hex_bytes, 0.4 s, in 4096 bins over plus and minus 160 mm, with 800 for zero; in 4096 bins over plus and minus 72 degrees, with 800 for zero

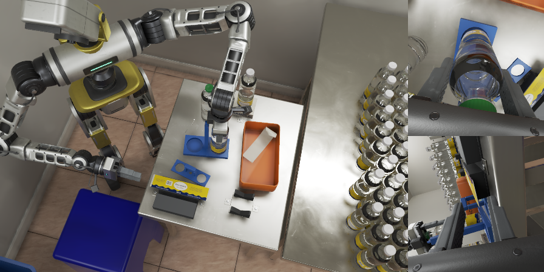R -241 1355 475, 95 18 -24, -17 98 4, 30. L 57 1235 601, 0 100 0, -10 0 -100, 58. Base. Camera 1393, 0 90 43, 100 0 0

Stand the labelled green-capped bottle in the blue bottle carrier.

800800800800800800B9D800800800800800800546800800800
